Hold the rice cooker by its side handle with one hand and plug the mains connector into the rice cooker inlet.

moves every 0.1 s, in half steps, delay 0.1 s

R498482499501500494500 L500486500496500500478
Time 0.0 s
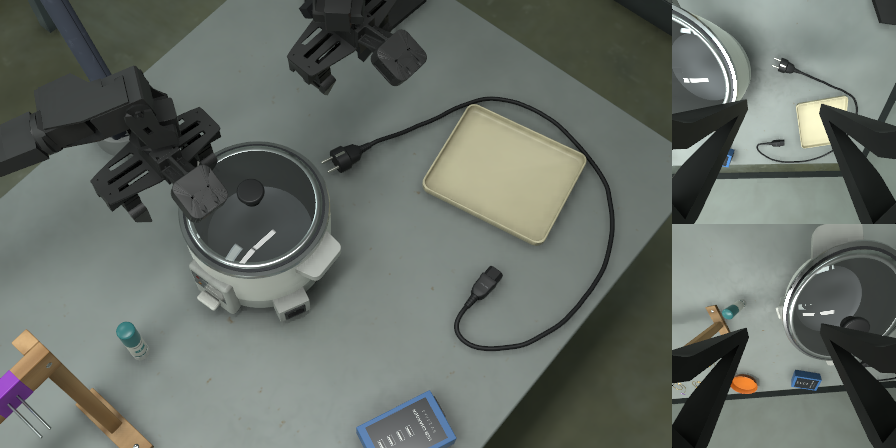C565 R446749374498600500570502571066 L499745418500600502571499570066

R500488509502500497500 L509494489496502500500
R498498524502498497500 L522506473495506501500
R496512544503494499500 L538520457493514500500
R492526562504490500500 L555528448493526500500
R489534572506486501500 L560532444491536500500
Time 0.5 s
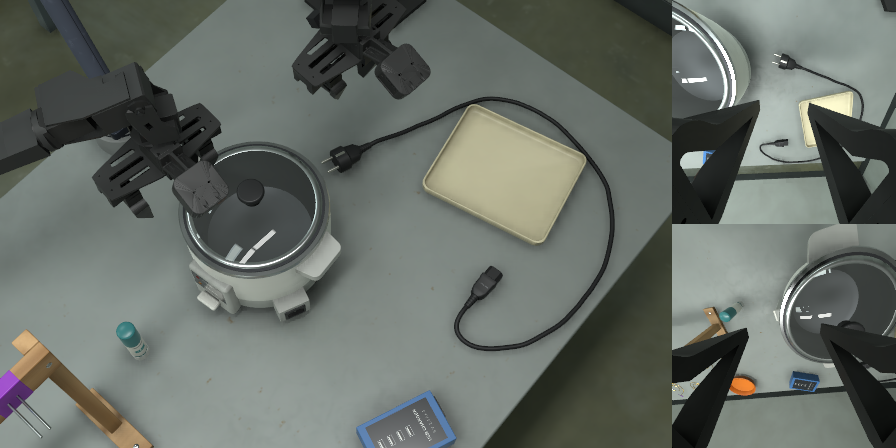C565 R446750377498600500570501572066 L501749415500600502575499566044

R486534573507486500500 L561532442491542500500
R486534573507486500500 L558534439491544500500
R484534572507486500500 L555534437491544500500
R484538572508486502500 L555536437491544500500
R485544570508486502500 L555534437490544501500
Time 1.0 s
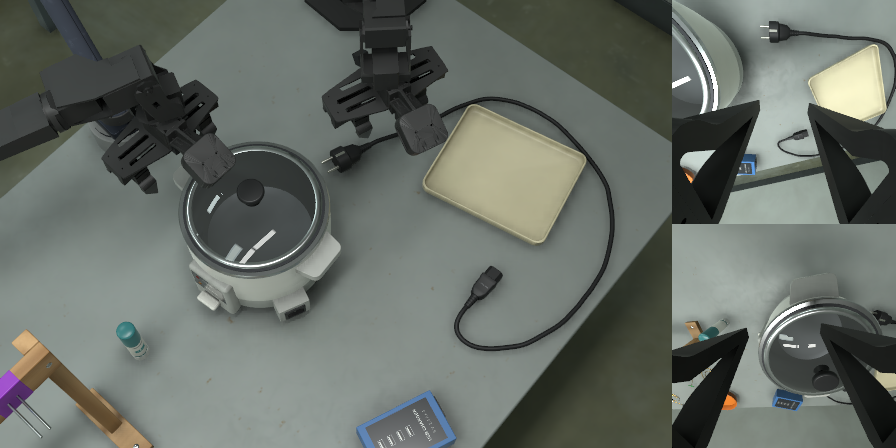C565 R443758390496600504562500578066 L512758404500600500592500540044

R488548569508486502500 L555534439490544501500
R490550566506486501500 L553534443490544501500
R491546557507486500500 L552534442491546500500
R494540543 L551534439491546500500
R497526526 L552534438491546500500
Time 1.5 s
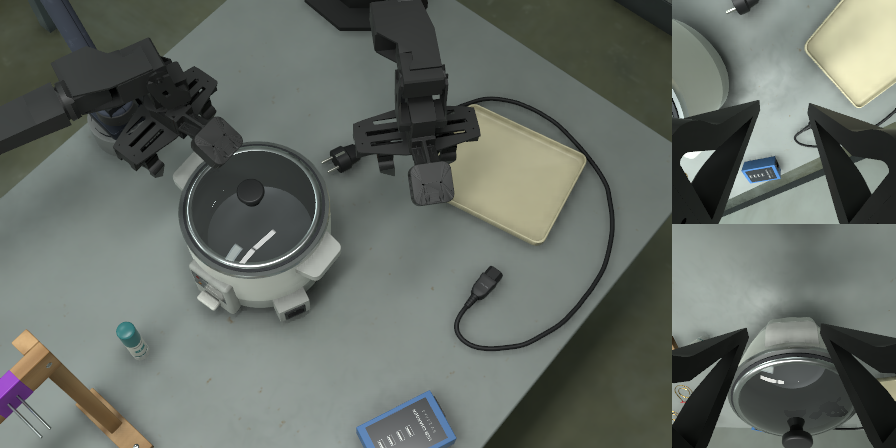C565 R441769402493599507555498583066 L521768394499600498600502508044

R499512513503496499500 L554536439491544500500
L554536441491544500500
L556536442491544500500
L558534443491544500500
L558534443491544500500
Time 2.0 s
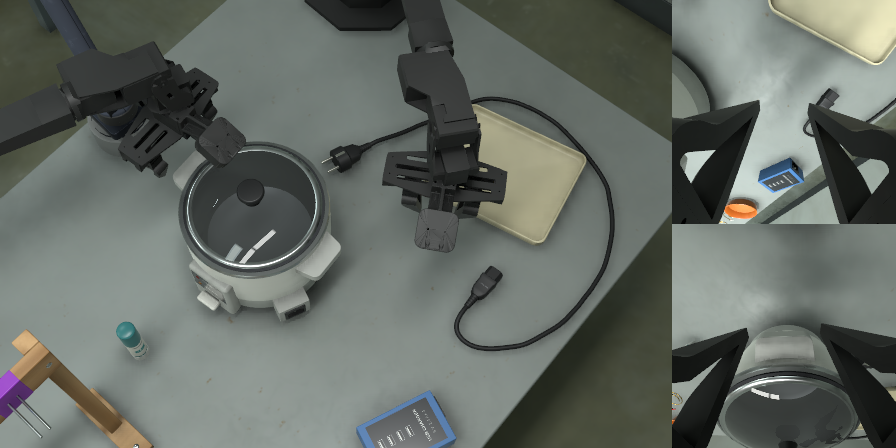C565 R441773404492599508554498584066 L530779384497600497597502475044

L557532445491544500500
L556532447491546500500
L554534446491546500500
L553538443491546500500
L549538447493536500500
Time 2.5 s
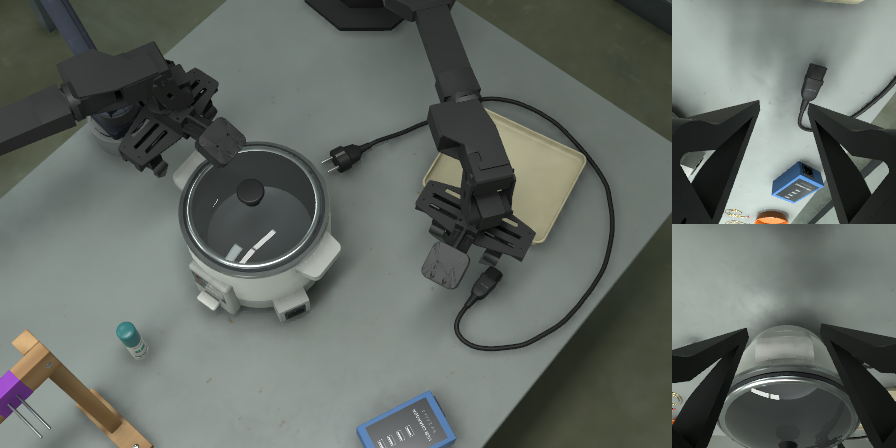C565 R441773404492599508554498584066 L540790374495600496583502445044

L542536455493524500500
L532522468
L521504480
L512488486494502499500
hold
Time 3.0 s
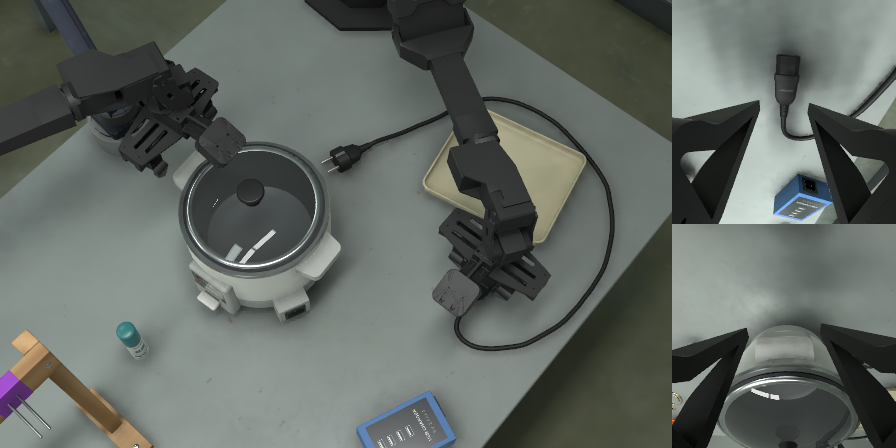C565 R441773404492599508554498584066 L545799368494600496575502434044

L507478492
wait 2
R502492501502500497500 L507474495492500498500
R504498498 L506472497489500499500
R507506495504502498500 L506476501488500498500
R509514489504504498500 L507474504483500497500
